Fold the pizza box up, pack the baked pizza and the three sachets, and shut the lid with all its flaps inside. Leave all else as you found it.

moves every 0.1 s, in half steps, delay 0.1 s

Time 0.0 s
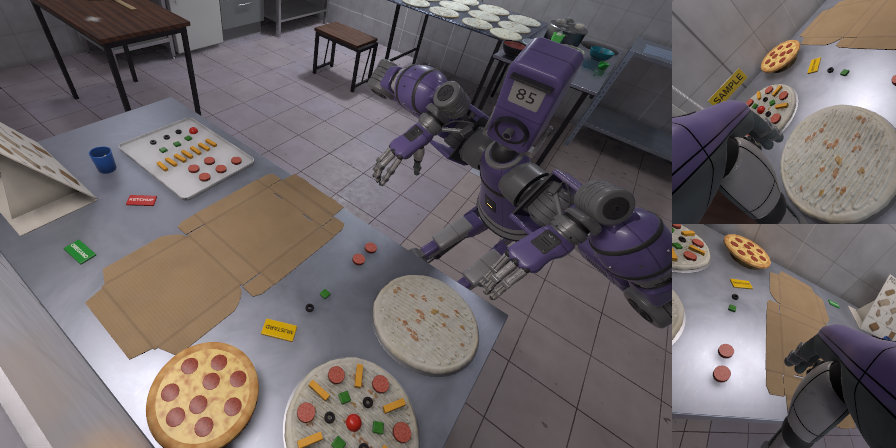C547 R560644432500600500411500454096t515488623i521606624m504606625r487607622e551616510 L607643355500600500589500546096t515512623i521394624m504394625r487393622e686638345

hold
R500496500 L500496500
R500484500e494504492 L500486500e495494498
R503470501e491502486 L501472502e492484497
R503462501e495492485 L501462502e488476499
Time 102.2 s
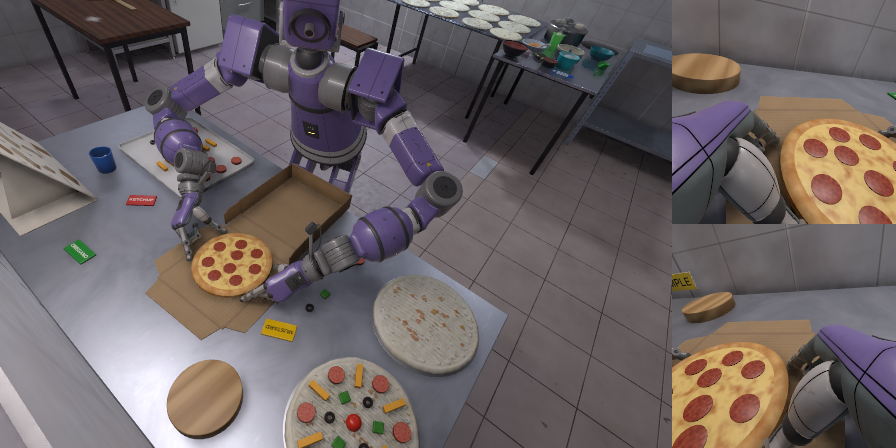C547 R436688396557572461444500417071t515487622i515604624m506544574r491533567e384654501 L476688369442572538555500584071t515512623i515394624m506456574r491467567e580639410

hold
L500500500
R498500501 L502500499
R495500503 L505500496
R491494504506500508500 L509496491493500490500
R488488508515498522500 L511488490485502478500
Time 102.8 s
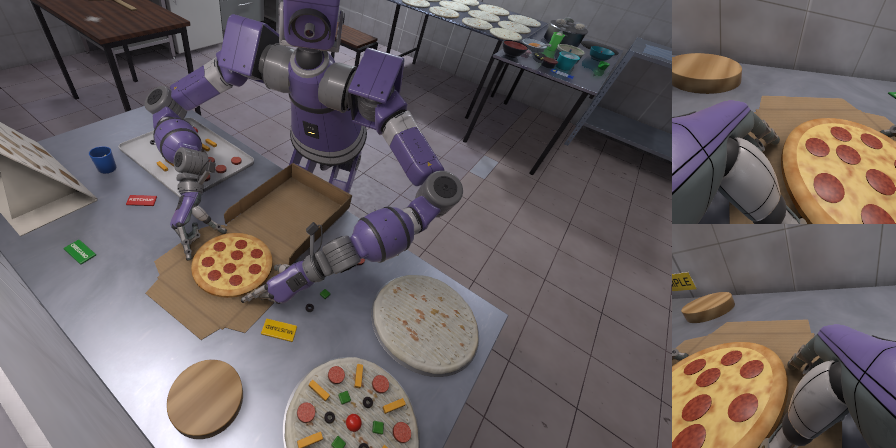C547 R435688397557572461444500417071t515487622i515604624m506544574r491533567e384654501 L477688369442572538555500584071t515512623i515394624m506456574r491467567e580639410

R490488507514498520500 L510488493486502480500
hold
R500500500501500502500 L502500499
R500500500
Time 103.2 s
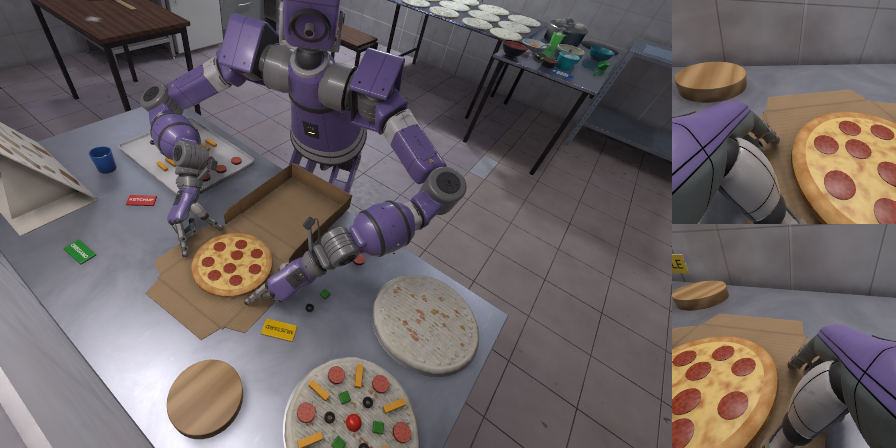C547 R433687398549581467444500417071t515487622i515604624m506544574r491533567e383651498 L479687367451581533556500583071t515512623i515394624m506456574r491467567e580635409

hold
hold
R498446501t500508502i500496501r499507499 L500444500499500498500t500491501i500503501r499493499
R489396505502496504500t500514502i500491501 L502396495500498496500t500486502i500509502
R463408524504484513500t500514501i500488500 L509410478495490485500t500492501i500511501
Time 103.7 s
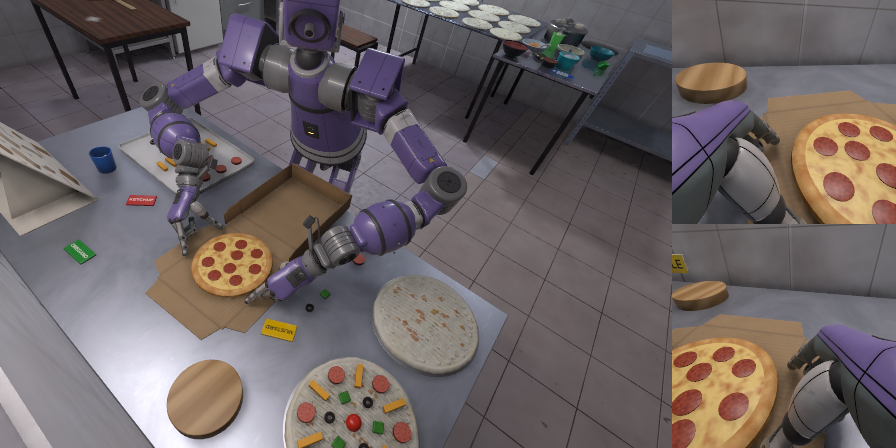C547 R433682398549581467444500417069t515489623i516602625m506544574r491535566e382650498 L479682367451581532556500583069t515510623i515395624m506456574r491465567e581633409

R433446545507474523500t500501501i500502499m500500499r500501499 L513448458489482472500t500495500i500506500
R415476554508468530500t500494498i500507498m501500500r500500501 L516474446485476465500t500496500i500504500
R411492556508466530500t500497498i500502499m500500501 L518490445485476463500t500498500e466472476
R412498557508466530500i500496500m500500501r500500501 L519498442485476463500t500498500i500505500m500500498r500500498e458474473
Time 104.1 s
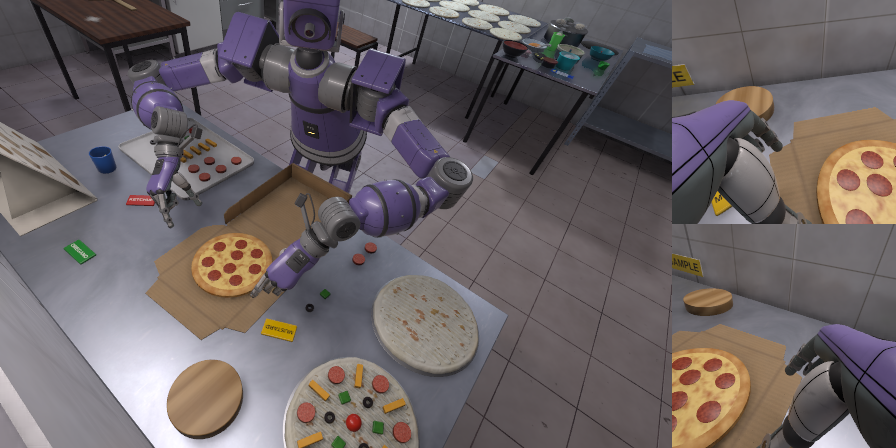C547 R420669407540589478459496409059t515497625i515597626m506544574r490540566e375634506 L483669359463590522545497589053t515499624i515405625m506456574r490460566e579626405

R410498558508466531500t500504500 L519498442485476463500t499500500i500501500m499500500r500500499
R413500559508466531500t500503500 L517502443485476463500t500497500i500502500m500500499r500500499
R410498558508466531500t500504500i500497500m500500498r500500498 L518510445485476465500t500499500m500500501r500500501
R413502559508468531500t500502500i500499500m500500499r500500499 L512552461488482475500i500501500
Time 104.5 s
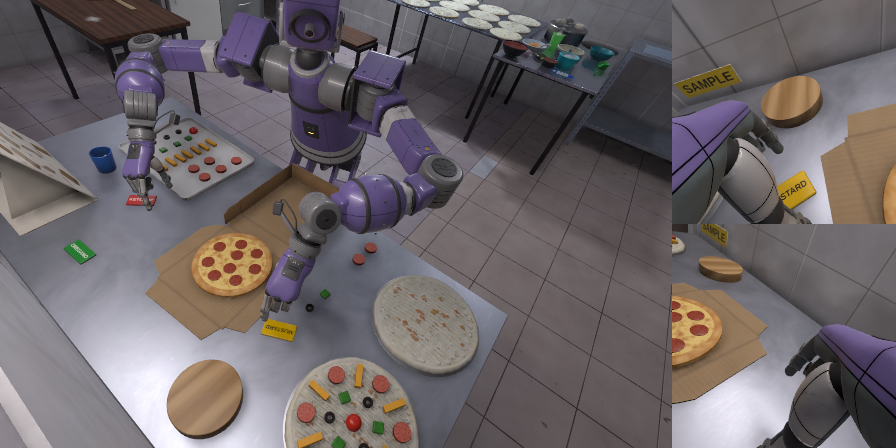C547 R400669420522597491484495401054t515499624i515594626m506544575r490540567e373621521 L488669346487599506527497596049t515498625i515409625m506456573r490460565e569621400

R418512557508468531500t500503500i500498500 L508590476492490484500
R441552539506476522500t500504500i500497500m500500499r500500499 L505570491
R466588523504486513500t500502500i500499500m500500501r500500501 L501526497
R484568512t499500500
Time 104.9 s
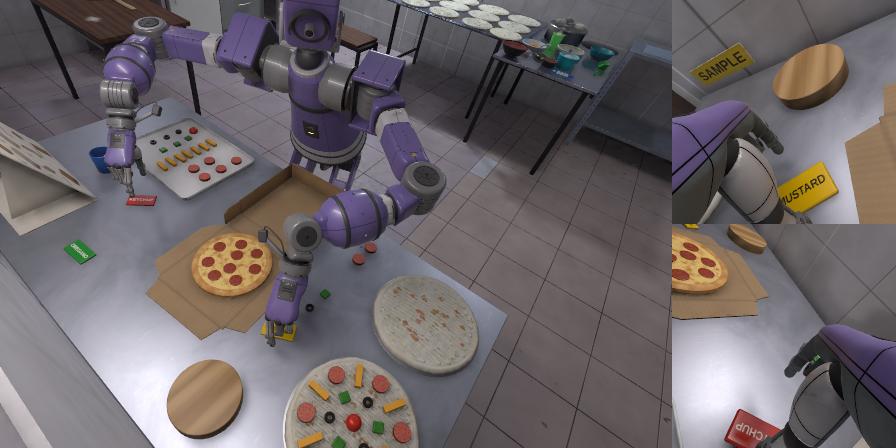C547 R383674431503600499506499400049t515503624i516591626m506544573r490540565e375615529 L491682339500600500518500598048t515497625i515410626m506456574r490460566e562626398

R495524504501498502500
Rt500499500
R502500499
R501504497t500501499i499498498
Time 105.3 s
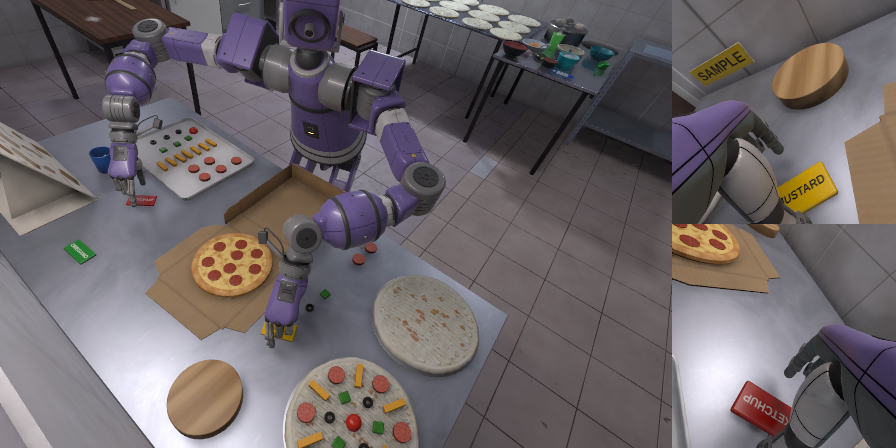C547 R381682433500600500509500400049t515503624i516591626m506544574r490540566e375616528 L490682339500600500518500598048t515497625i515410626m506456574r490460566e562626398

R501526497t500505494i499492489
R502548499t501511486i501488482
R500544500t501511484i502490485
R500526500t501509488i502491493
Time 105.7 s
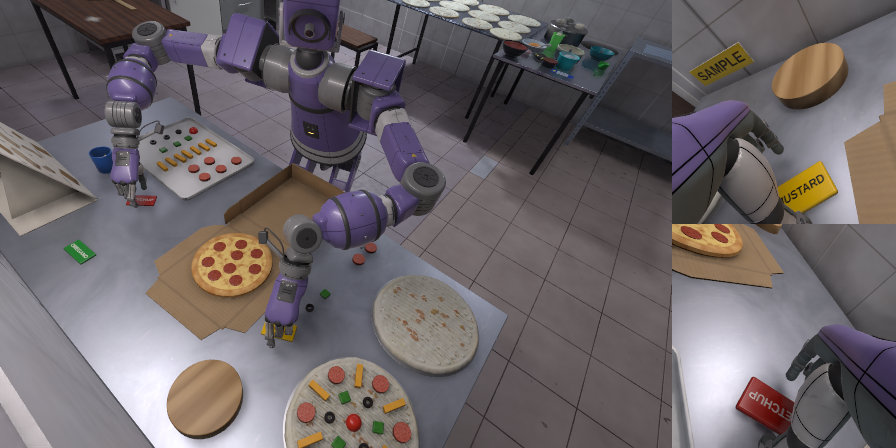C547 R381689432500600500509500400034t516512615i516579611m506544574r490540566e374619527 L490682339500600500518500598048t515497625i515410626m506456574r490460566e562626398

R500514500t501511495i501490499
R500512500t501509498i500495500
R500510500t500503500i500495500
R501510502t499499499i500498499
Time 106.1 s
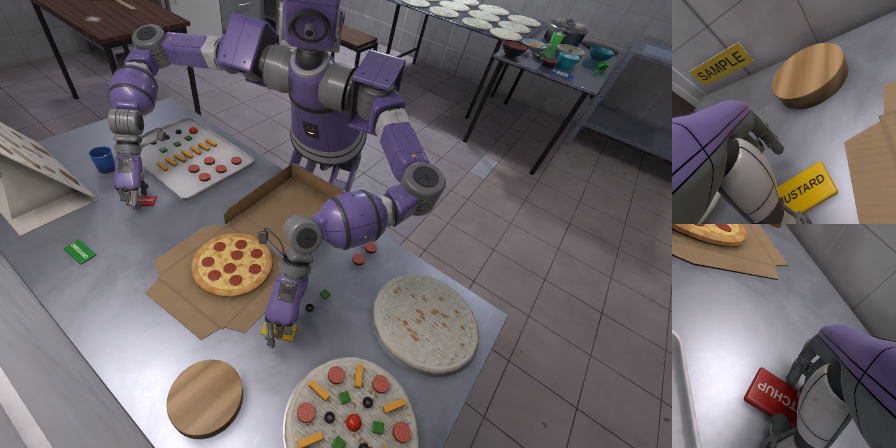C547 R381692432500600500509500400021t517521607i517571608m506544574r490540566e374620526 L491682339500600500518500598048t515497625i515410626m506456574r490460566e562626398

R500512500t500501499i501495498m500500497r500500498
Rr500500497
Rt500503500m500500497r500500497
Rm500500497r500500497
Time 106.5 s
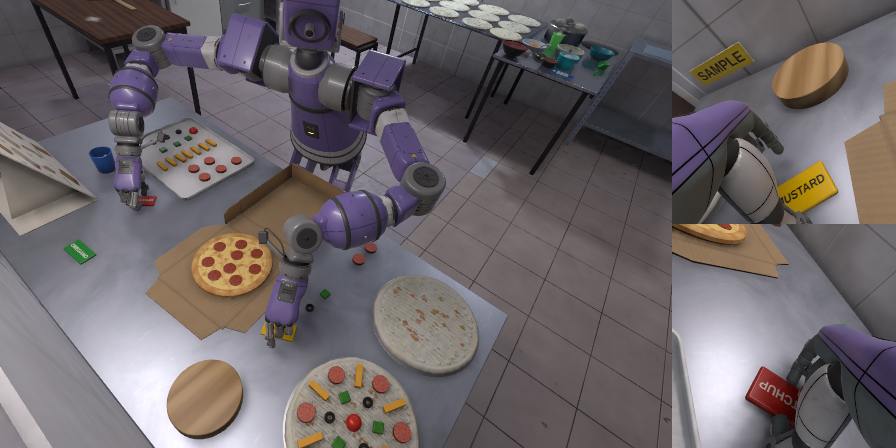C547 R381693432500600500509500400021t517520606i517570607m506544572r490540564e374620526 L491682339500600500518500598048t515497625i515410626m506456574r490460566e562626398

Rm500500497r500500497
Rm500500497r500500497
hold
R501504502t500502499m500500497r500501497
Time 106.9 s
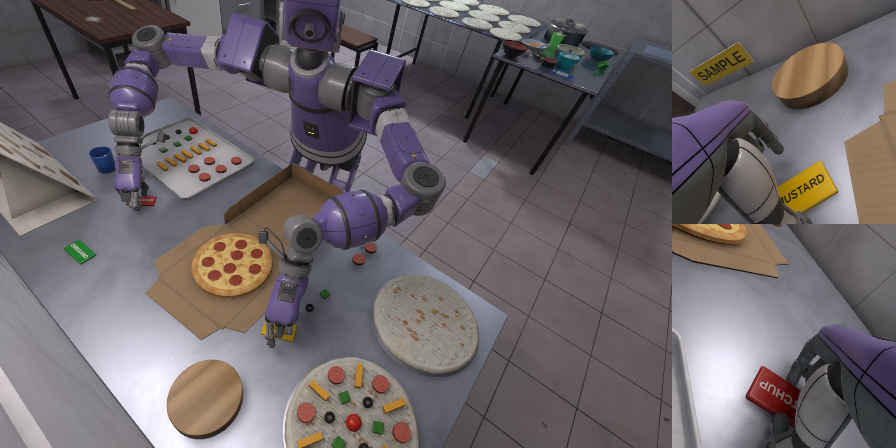C547 R381693432500600500509500400021t517521606i517570607m506544568r490540560e374620526 L491682339500600500518500598048t515497625i515410626m506456574r490460566e562626398

R501494502
R501480502m500500497r500501497
R500452500
R500428500m500501498r500501499
